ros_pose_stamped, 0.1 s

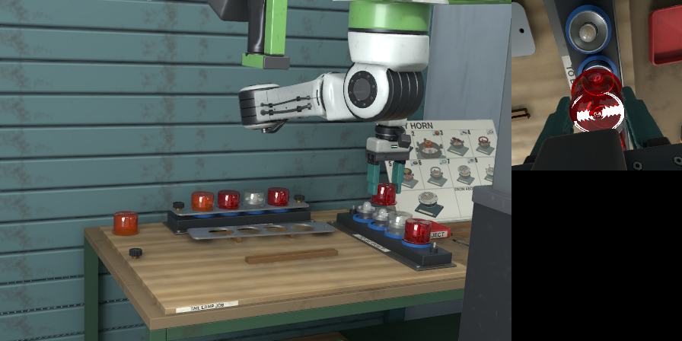R 667 -258 139, 0 0 -100, 0 -100 0, 57. Base. Camera -745 737 511, 89 -41 -20, -41 -91 5
pose: {position: {x: 0.6674, y: -0.2580, z: 0.1395}, orientation: {x: -1.000, y: 0.001, z: 0.001, w: 0.002}}
gripper: {position: 0.0571}
base: {forward: 0.0000, left: 0.0000, turn_left: 0.000}

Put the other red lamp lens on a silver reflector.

pose: {position: {x: 0.6684, y: -0.2598, z: 0.1311}, orientation: {x: -1.000, y: 0.002, z: -0.001, w: 0.001}}
gripper: {position: 0.0512}
base: {forward: 0.0002, left: 0.0000, turn_left: 0.000}
